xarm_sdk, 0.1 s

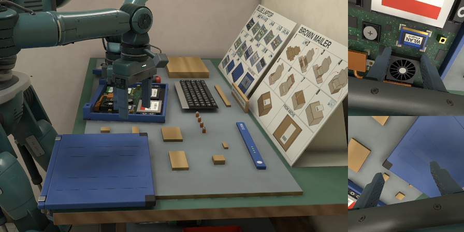R 456 -239 124, 0 0 -100, -36 -93 0, 78. L 342 5 40, 1 0 -100, 16 -99 0, 49. Base. Camera 707 -1206 506, -15 92 -37, 98 17 3
right.set_servo_cartesian([455.7, -238.5, 124.2, -179.9, -0.1, -21.4])
right.set_gripper_position(605)
left.set_servo_cartesian([342.2, 5.0, 40.4, -179.9, -0.4, 9.1])
left.set_gripper_position(377)
base.move(0.0, 0.0, 0.0)

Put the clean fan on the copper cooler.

left.set_servo_cartesian([341.7, 4.8, 38.4, -179.9, -0.4, 9.1])
left.set_gripper_position(290)
